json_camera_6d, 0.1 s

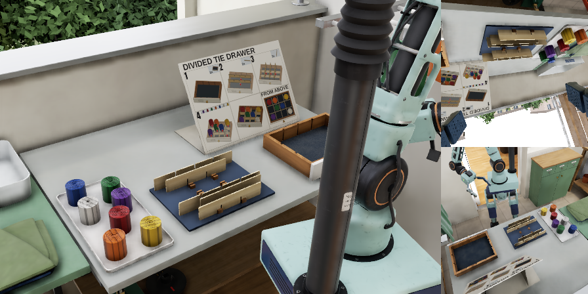R 306 -35 1116, -82 15 56, -45 45 -77, 138. Base. Camera 816, 1 -86 -51
{"arm": {"position": [0.306, -0.035, 1.116], "rotation": [0.364, 0.882, 0.299, -0.450, 0.448, -0.773], "gripper": 0.138}, "base": [0.000, 0.000, 0.000]}

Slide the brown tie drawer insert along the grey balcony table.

{"arm": {"position": [0.308, -0.032, 1.119], "rotation": [0.386, 0.879, 0.279, -0.438, 0.442, -0.783], "gripper": 0.138}, "base": [0.000, 0.000, 0.000]}
